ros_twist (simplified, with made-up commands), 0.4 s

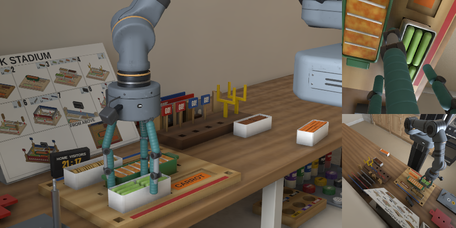R 387 342 56, 0 0 -100, -50 -86 0, 85. Base. Camera -331 960 456, 68 -68 -27, -71 -71 0

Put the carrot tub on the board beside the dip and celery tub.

twist: {linear: {x: -0.005, y: -0.131, z: 0.084}, angular: {x: 0.00, y: 0.00, z: 0.03}}
gripper: {position: 0.085}
cmd_vel: {linear: {x: 0.000, y: 0.000}, angular: {z: 0.000}}
